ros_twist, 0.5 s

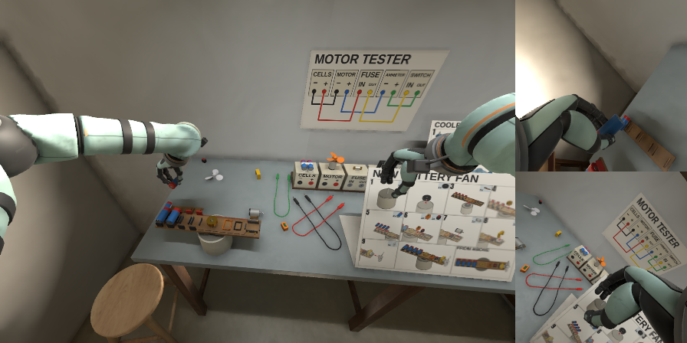R 451 -255 1116, 0 0 -100, 100 1 0, 29, tips 13 18 104, 17 59 105, 4 59 105. L 563 316 991, 0 0 -100, -17 -99 0, 16, tips 13 -26 104, 18 -54 105, 3 -55 105. Base. Camera 139 6 1398, 77 7 -64, 8 -100 -1

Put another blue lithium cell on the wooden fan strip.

right_twist: {linear: {x: 0.000, y: 0.001, z: 0.000}, angular: {x: 0.00, y: 0.00, z: 0.00}}
right_gripper: {position: 0.013}
right_thumb: {thumb_x: 0.000, thumb_y: 0.012, thumb_z: 0.000}
right_index: {index_x: 0.000, index_y: -0.018, index_z: 0.000}
right_middle: {middle_x: 0.000, middle_y: -0.015, middle_z: 0.000}
left_twist: {linear: {x: -0.040, y: -0.038, z: 0.007}, angular: {x: 0.01, y: 0.00, z: -1.22}}
left_gripper: {position: 0.001}
left_thumb: {thumb_x: 0.000, thumb_y: 0.000, thumb_z: 0.000}
left_index: {index_x: 0.000, index_y: 0.000, index_z: 0.000}
left_middle: {middle_x: 0.000, middle_y: 0.000, middle_z: 0.000}
cmd_vel: {linear: {x: 0.000, y: 0.000}, angular: {z: 0.000}}
